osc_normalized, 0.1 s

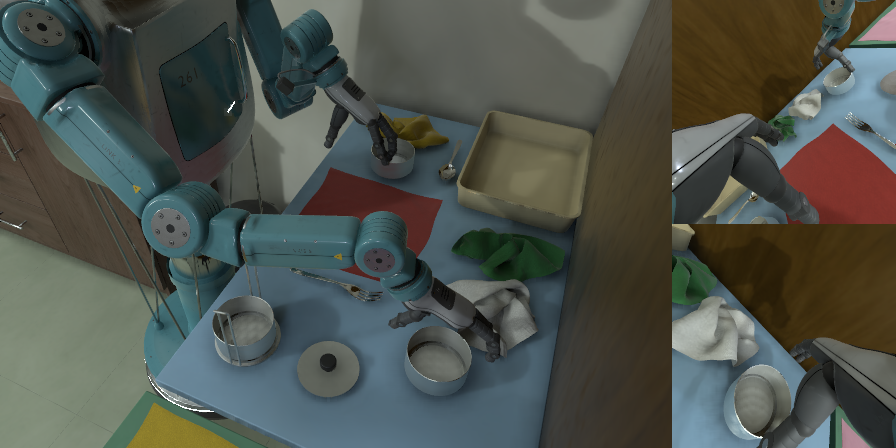R 659 -195 888, 0 0 -100, 100 9 0, 96, tips 15 -29 113, 22 122 113, 4 123 115. L 405 62 1004, 0 0 -100, -100 0 0, 96, tips 15 12 123, 21 -106 124, 4 -106 125. Base. Camera 698 -677 1582, -30 65 -70, 91 41 0

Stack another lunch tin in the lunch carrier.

[0.003, -0.005, -0.019, 0.000, 0.000, 0.000, -1.00, 0.000, 0.000, 0.000, 0.000, 0.000, 0.000, 0.000, 0.000, 0.000, 0.000, 0.000, 0.000, 0.000, 0.000, 0.000, -1.00, 0.000, 0.000, 0.000, 0.000, 0.000, 0.000, 0.000, 0.000, 0.000, 0.000, 0.000, 0.000]
